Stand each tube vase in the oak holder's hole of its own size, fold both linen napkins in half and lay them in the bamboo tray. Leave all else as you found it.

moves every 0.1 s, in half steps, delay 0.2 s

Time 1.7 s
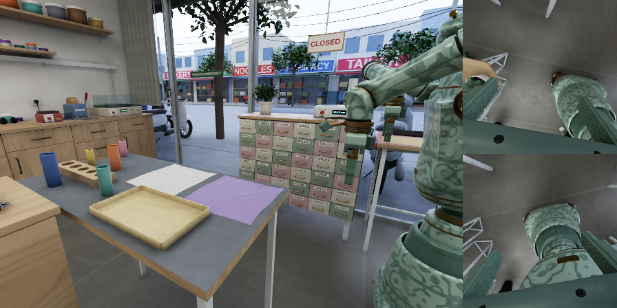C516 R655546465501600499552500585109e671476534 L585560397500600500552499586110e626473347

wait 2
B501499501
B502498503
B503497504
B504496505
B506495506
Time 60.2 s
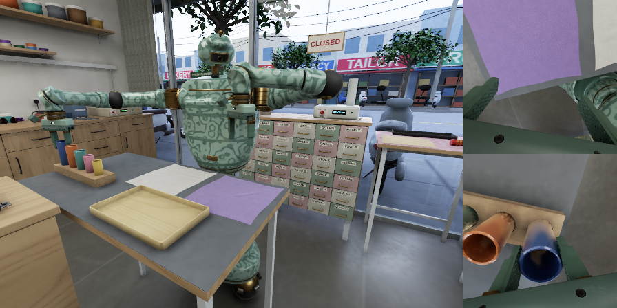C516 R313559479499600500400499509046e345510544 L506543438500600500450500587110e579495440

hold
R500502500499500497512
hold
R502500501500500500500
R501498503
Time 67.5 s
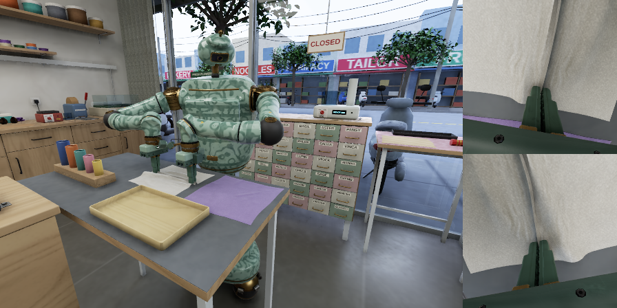C516 R415585474500600500446500416001e355532514 L460585445500600500555500584002e531532430

R499488502 L502486501
R499472502 L502470501
R500444500 L500444500
R500422500 L500422500
R500404500 L499402502
R500396500500502500500 L500394500e495422490
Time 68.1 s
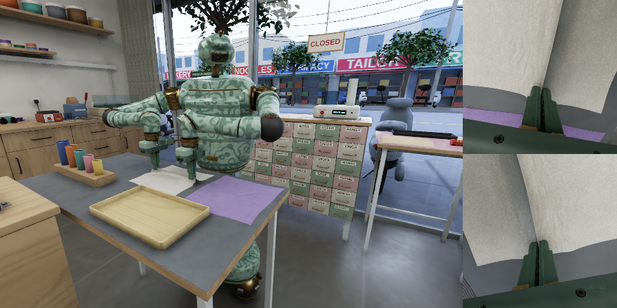C516 R415577474500600500446500416001e353525512 L460577445500600500555500584002e530524428

R499392490499502502500 L500392493499500502500e499424494
R498398477498500503500 L499398478498500503500e504428498
R496418446494498506500 L497418448492500505500e510446499
R493442418489498507500 L495442419489498507500e514472500
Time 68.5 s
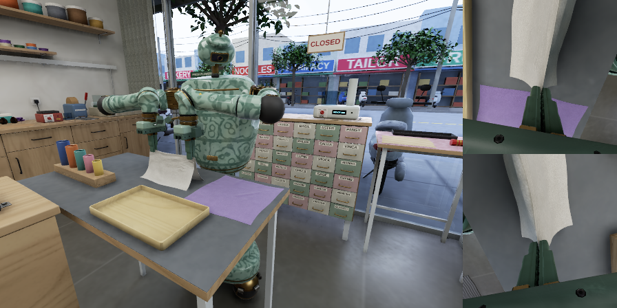C516 R415555473499600499445499416001e353509509 L460555444499600499555501584002e530508427

R491470398485500509500 L493472399486498508500e513504499
R490490388482500510500 L495490388485498509500
R491502386481498512500e537524448 L495502388482498510500
R491502383481498512500e539530449 L494504385481498512500
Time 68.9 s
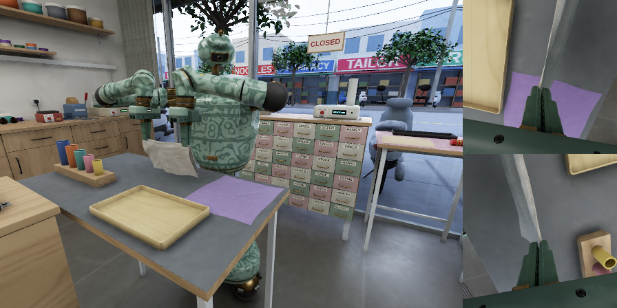C516 R413545456494599492446490416001e359505499 L458545427495599491554510584002e533506426

R490504385481498512500e543532451 L493504387481498512500
R490504385481498512500e544532452 L494504385482498510500
R489502387481500512500e548532454 L493504387482498510500
R489502387481500512500 L493506387479498511500
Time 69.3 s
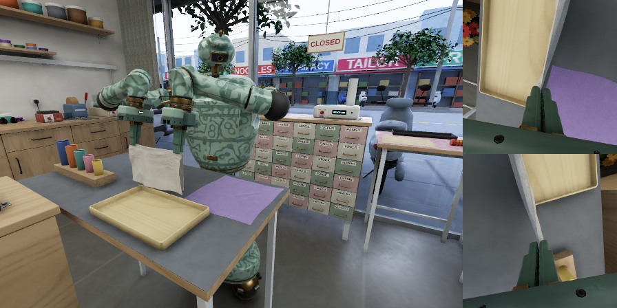C516 R411545432488597480449477418001e368510489 L457545404487597480551524582002e533513427

R490502385480498513500 L494502385479498511500
R490502388480498513500 L495502388482498510500
R491502395481498512500 L495502395482498510500
R490500406484498511500 L495504407483498508500
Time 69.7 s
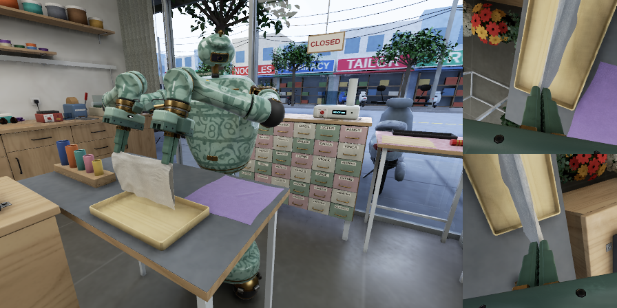C516 R409545408481593469451463421001e380515479 L455546380481593469549537579002e528517427

R493502432487500509500 L496502431486498508500
R494500456491500506500 L497500456490498505500
R496500481 L499500478
hold
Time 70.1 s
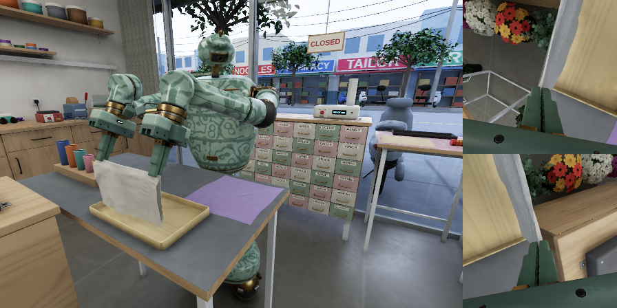C516 R408546391476589461454454424001e389516474 L454546363476589461545546576002e523517428

R497502501
L502500501498500499500
hold
hold
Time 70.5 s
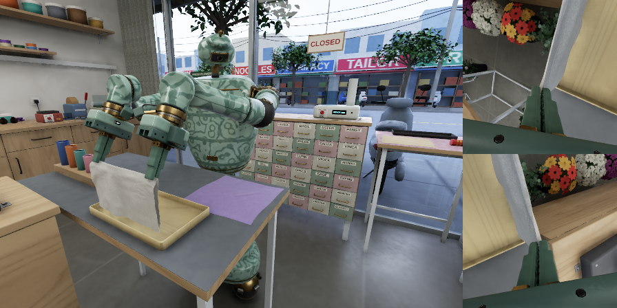C516 R408545389475588459455452425001e390516474 L454546362475588459545548575002e522517428

hold
hold
hold
hold
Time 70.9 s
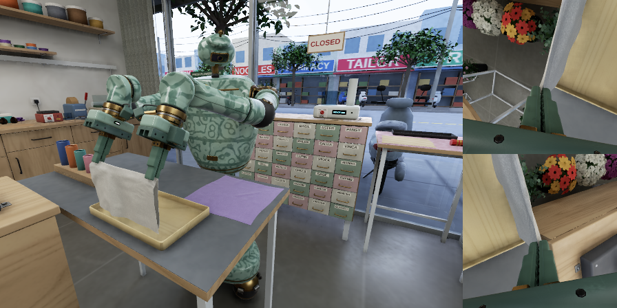C516 R408545389475588459455452425001e390516474 L454546362475588459545548575002e522517428

hold
hold
R499514502 L502512501
R501528503 L502526501
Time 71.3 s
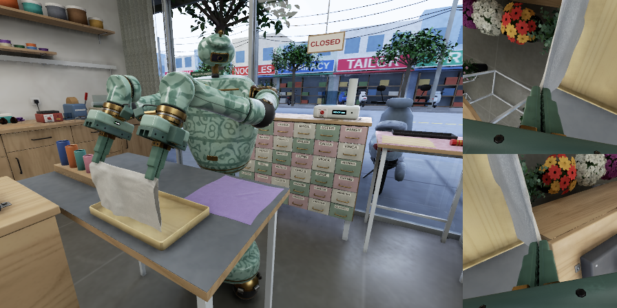C516 R408546389475588459455452425001e390516474 L454546362475588459545548575002e522517428

R502546508 L506544506
R507556516 L510554514
R515556528 L518554528
R522550537 L523546535
